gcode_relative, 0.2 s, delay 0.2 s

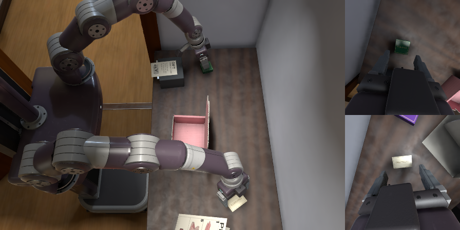R 624 -223 93, 18 -20 -96, -78 -62 -1, 88. L 537 365 86, 23 6 -97, 27 -96 1, 68. Base. Camera 468 -394 1119, -6 43 -90, 100 1 -6

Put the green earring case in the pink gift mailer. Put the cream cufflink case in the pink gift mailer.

T1 G91 G1 X5.2 Y-5.1 Z-26.5 A0.4 B0.4 C-2.0 S88.5
T2 G91 G1 X3.7 Y1.8 Z-24.7
